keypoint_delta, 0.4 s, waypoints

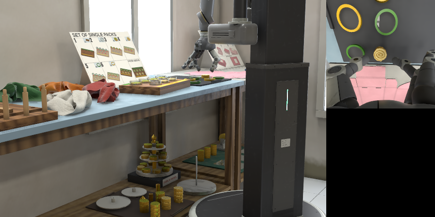R 229 219 2540, 0 100 0, -80 0 59, 61, tips 0 -43 168, 30 122 159, 0 41 170, -30 119 162. Base. Camera 277, 0 17 99, 100 1 0

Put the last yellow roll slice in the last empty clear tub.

R500512500493500505507500494t500504493i500503498m500495492r500506494 B500500500
